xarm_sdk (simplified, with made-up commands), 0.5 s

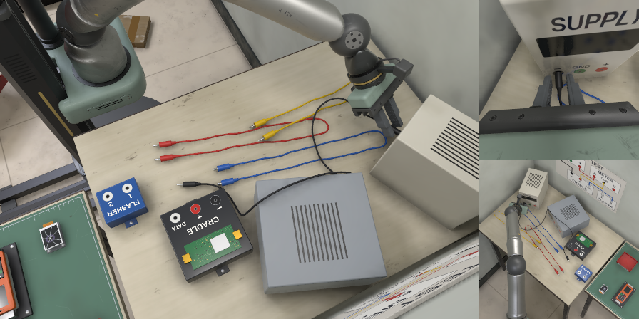R 554 -580 49, 29 -65 -70, -91 -42 0, 23. Base. Camera 80 -816 757, 19 38 -90, 91 -42 1
arm.set_servo_cartesian([553.9, -580.2, 49.1, 179.8, -45.2, -65.3])
arm.set_gripper_position(178)
base.move(0.0, 0.0, 0.0)

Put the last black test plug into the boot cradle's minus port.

arm.set_servo_cartesian([481.3, -552.9, 83.1, 179.5, -45.1, -82.7])
base.move(0.2, 0.0, 0.0)
